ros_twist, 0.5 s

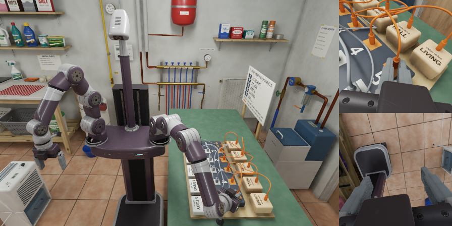R 285 -326 151, 0 0 -100, 0 -100 0, 94. L 381 551 70, -61 66 -43, 73 68 1, 11. Base. Camera 965 224 823, -88 1 -48, 1 100 1

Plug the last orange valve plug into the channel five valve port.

right_twist: {linear: {x: 0.001, y: 0.001, z: 0.000}, angular: {x: 0.00, y: 0.00, z: 0.00}}
right_gripper: {position: 0.094}
left_twist: {linear: {x: 0.004, y: 0.001, z: 0.016}, angular: {x: 0.02, y: 0.00, z: 0.00}}
left_gripper: {position: 0.000}
cmd_vel: {linear: {x: 0.000, y: 0.000}, angular: {z: 0.000}}
